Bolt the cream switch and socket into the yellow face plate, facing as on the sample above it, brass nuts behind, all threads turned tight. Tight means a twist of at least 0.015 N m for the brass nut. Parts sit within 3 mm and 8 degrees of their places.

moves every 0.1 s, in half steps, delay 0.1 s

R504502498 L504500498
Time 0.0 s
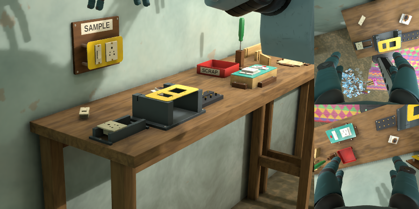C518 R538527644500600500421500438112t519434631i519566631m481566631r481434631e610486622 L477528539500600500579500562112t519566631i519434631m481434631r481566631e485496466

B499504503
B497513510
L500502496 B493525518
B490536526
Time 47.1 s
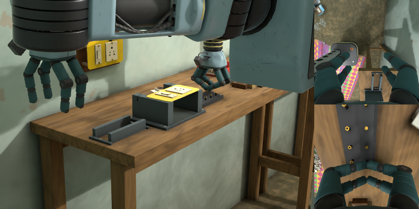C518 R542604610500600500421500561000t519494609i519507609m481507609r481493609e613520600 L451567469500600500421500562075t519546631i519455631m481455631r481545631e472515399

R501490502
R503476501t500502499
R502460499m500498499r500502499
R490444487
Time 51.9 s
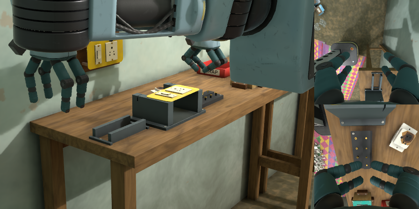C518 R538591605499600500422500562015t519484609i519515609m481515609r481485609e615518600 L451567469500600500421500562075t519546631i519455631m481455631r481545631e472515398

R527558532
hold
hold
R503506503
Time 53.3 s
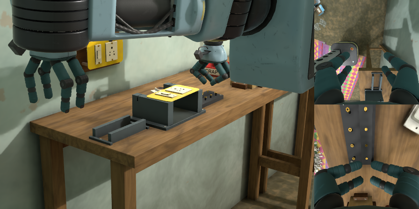C518 R542600610500600500421500562015t519484609i519515609m481515609r481485609e615520600 L451567469500600500421500562075t519546631i519455631m481455631r481545631e472515399

hold
R503514501
R500526500500498500500
R500530500
R500526500
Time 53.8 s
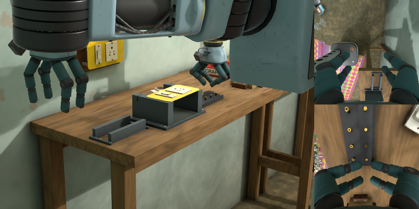C518 R542602610500600500421500562015t519484609i519515609m481515609r481485609e614520600 L451567469500600500421500562075t519546631i519455631m481455631r481545631e472515399

hold
R503510501
hold
hold
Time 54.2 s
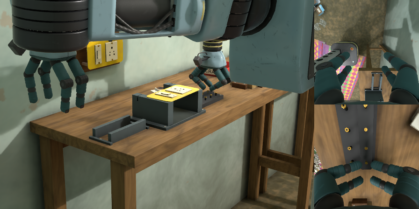C518 R542605610500600500421500561015t519484609i519515609m481515609r481485609e613521600 L451567469500600500421500562075t519546631i519455631m481455631r481545631e472515398

hold
Rt500505500i500495500m500496500r500504500
hold
Rm500496500r500504500
Rt500505500i500495500m500496500r500504500
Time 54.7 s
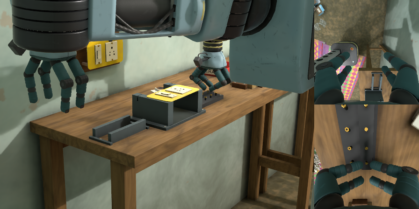C518 R542605610500600500421500561007t519488609i519512609m481512608r481488609e613521600 L451567469500600500421500562075t519546631i519455631m481455631r481545631e472515399

Rt500505500i500495500m500496500r500504500
Ri500495500m500496500r500504500
Rt500504500i500495500m500496500r500504500
Rt500501500i500499500m500500501r500500501
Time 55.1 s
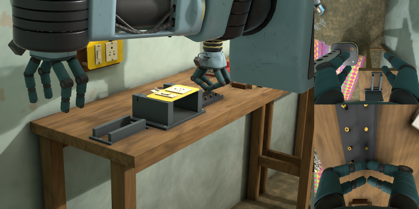C518 R542605610500600500421500561000t519493609i519507609m481507609r481493609e613521600 L451567469500600500421500562075t519546631i519455631m481455631r481545631e472515399

Rt500502498i500497497m500497498r500503498
Rt500503498i500496497
Ri500495497m500496497r500504497
Rt500504498i500495497m500496497r500504497
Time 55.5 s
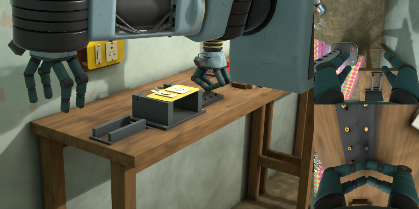C518 R542605610500600500421500561000t519494609i519507609m481507608r481494608e613521600 L451567469500600500421500562075t519546631i519455631m481455631r481545631e472515399

Ri500494496m500495497r500505497
Rt500504497i500493495
Rm500494497r500506497
Rt500505496i500492494m500494496r500506496
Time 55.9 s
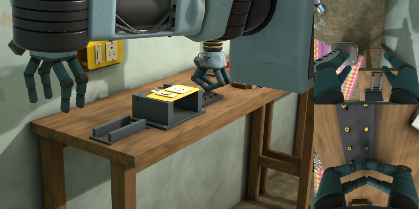C518 R542605610500600500421500561000t519494609i519507609m481506608r481494608e613521600 L451567469500600500421500562075t519546631i519455631m481455631r481545631e472515399

hold
Ri500491494m500493495r500507495
hold
Rt500506496i500491493
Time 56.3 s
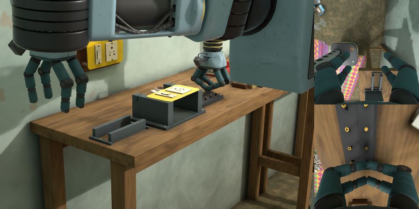C518 R542605610500600500421500561000t519494609i519507609m481506608r481494608e613521600 L451567469500600500421500562075t519546631i519455631m481455631r481545631e472515399

hold
hold
R501494502m500493494r500507494
R501482502i500490492m500492494r500508494
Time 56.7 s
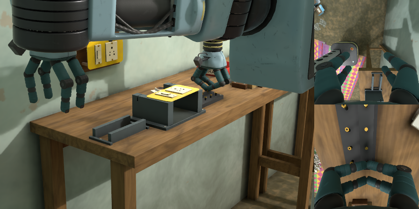C518 R542605610500600500421500561000t519494609i519507609m481506608r481494608e613521600 L451567469500600500421500562075t519546631i519455631m481455631r481545631e472515399

R501466502t500506495
R498452496e493480503
R482436475e481472502
R462426447497500499500
